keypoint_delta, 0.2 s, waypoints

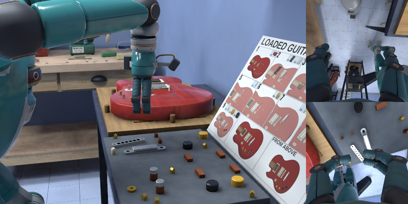R -23 266 807, -1 100 0, -8 0 -100, 26, tips 0 -22 129, 12 21 131, -12 21 131. L -296 183 1548, 0 100 0, 22 0 -98, 126, tips 0 75 145, 12 -74 147, -12 -74 147. Base. Camera 1209, 0 29 96, 100 0 0

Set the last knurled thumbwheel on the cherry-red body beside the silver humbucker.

R495509447502501497498501498t500500500i500500500m500500500 L500500500 B500500500
